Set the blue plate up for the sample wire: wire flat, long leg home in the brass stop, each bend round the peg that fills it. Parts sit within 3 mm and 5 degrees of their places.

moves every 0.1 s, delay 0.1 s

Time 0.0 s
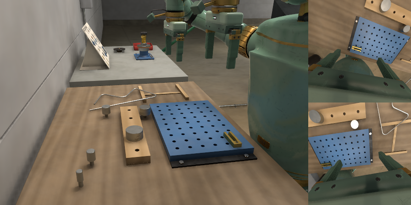C523 R522556488500600501474500597110e546520552 L547545420500600500473500596110e570495352

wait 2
Re500499500 Le500499500
Re501497501 L500501500e500497500
R501501500e502494501 Le499495499
R501501500e502493502 Le499493499
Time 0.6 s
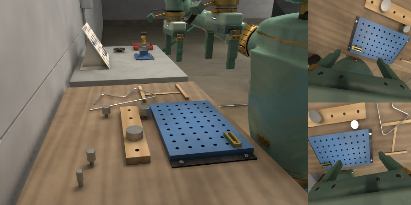C523 R521556488500600501474500597110e546520552 L547545420500600500473500596110e570494352

Re502492502 Le500491499
Re502491502 Le500491499
Re503489502 Le500491499
Re503489502 Le500490500
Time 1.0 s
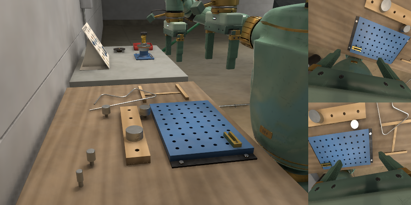C523 R522556488501600501474499597110e547515553 L547545420500600500473500596110e570489352

Re503489501 Le500490500
Re503489501 Le500490500
Re503489501 Le500490500
R500499499e503489501 L500499499e500490500
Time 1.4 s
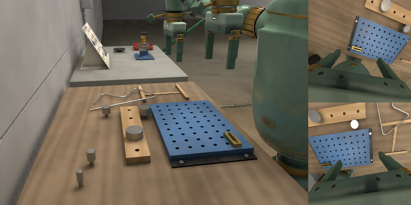C523 R522556488501600501474499597110e548511553 L547545420500600500473500596110e570486352

Re502490501 Le500491500
R500499500e502491501 Le500493500
Re502493501 Le499495501
hold
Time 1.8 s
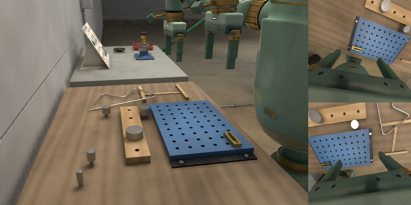C523 R522556488501600501474499597110e549507553 L547545420500600500473500596110e570482352

R501498500
hold
L500498500
hold
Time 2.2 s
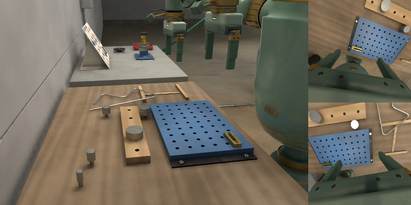C523 R522556488500600501474499597110e549506553 L547545420500600500473500596110e570482352

hold
R499501501
R493506504
R486512509500499500500
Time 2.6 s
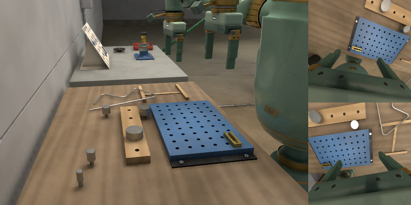C523 R521556488500600501474499597110e549506553 L547545420500600500473500596110e570482352

R477521516500498499500
R469528521499498499500
R465531523499498499500
R464532523
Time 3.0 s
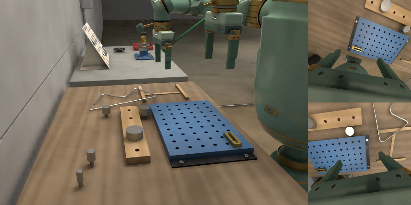C523 R508568497503600500471501596110e549512554 L547545420500600500473500596110e570482352

R464532523500498500500
R464531523500498500500
R464531523500498500500
R464532523500498500500
